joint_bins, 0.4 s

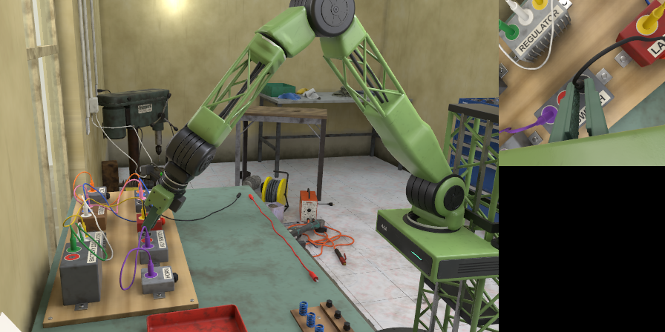R joints -14 38 102 -52 24 84, 938 142 913, 46 -21 -86, -42 -91 0, 10. Torso joints 550. Base. Camera 882 1216 1374, -18 -95 -27, -98 18 2

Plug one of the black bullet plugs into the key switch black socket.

128 132 129 119 125 137 0 128 128 128 128
